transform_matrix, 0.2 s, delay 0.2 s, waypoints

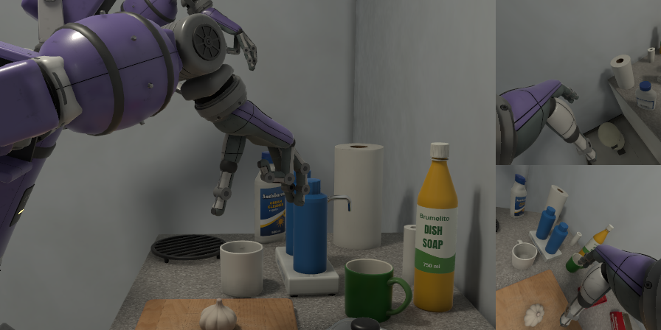R 425 -264 193, 0 0 -100, 88 47 0, 96, tips 15 -12 123, 23 106 124, 6 106 125, -10 40 66. L 406 418 366, 0 -1 -100, -100 0 0, 96, tips 15 12 123, 23 -106 124, 6 -106 125, -10 -40 66. Base. Camera 365 -1027 371, 6 98 -17, 100 -6 -1
right matrix: -0.467 0.884 0.003 0.425 0.884 0.467 0.001 -0.264 -0.001 0.003 -1.000 0.193; gripper: 0.096; thumb: 0.015 -0.012 0.123; index: 0.023 0.106 0.124; middle: 0.006 0.106 0.125; ring: -0.010 0.040 0.066
left matrix: -0.005 -1.000 0.002 0.406 -1.000 0.005 -0.008 0.418 0.008 -0.002 -1.000 0.366; gripper: 0.096; thumb: 0.015 0.012 0.123; index: 0.023 -0.106 0.124; middle: 0.006 -0.106 0.125; ring: -0.010 -0.040 0.066
base: 0.000 0.000 0.000

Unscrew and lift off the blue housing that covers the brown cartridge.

right matrix: -0.461 0.887 0.001 0.425 0.887 0.461 -0.001 -0.263 -0.001 0.001 -1.000 0.193
left matrix: -0.099 -0.995 -0.024 0.419 -0.987 0.101 -0.125 0.422 0.127 0.012 -0.992 0.328; middle: 0.005 -0.106 0.125; ring: -0.010 -0.040 0.067
